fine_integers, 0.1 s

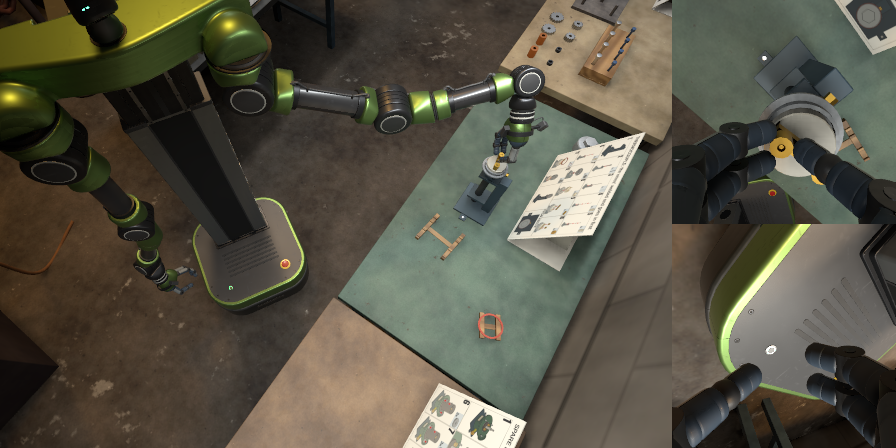R 100 -253 403, -4 54 -84, -72 57 40, 29, tips 0 -24 145, 12 23 147, -12 23 146. L 377 849 1024, 0 0 -100, 95 -31 0, 11, tips 0 15 145, 12 -14 147, -12 -12 146. Base. Camera 788 142 2042, -37 15 -92, 41 91 -2
9976,-25264,40343,-11374,26166,7858,2937,0,-2384,14484,1151,2271,14651,-1152,2254,14630,37748,84871,102390,25352,18470,2,1091,0,1500,14529,1151,-1361,14694,-1151,-1241,14607,0,0,0

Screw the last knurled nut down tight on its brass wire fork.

9981,-25255,40326,-11373,26164,7860,2889,0,-2388,14480,1151,2278,14647,-1151,2261,14625,37961,84957,102460,19967,24071,264,1389,0,1639,14533,1151,-1561,14694,-1152,-1464,14614,-3,-3,1
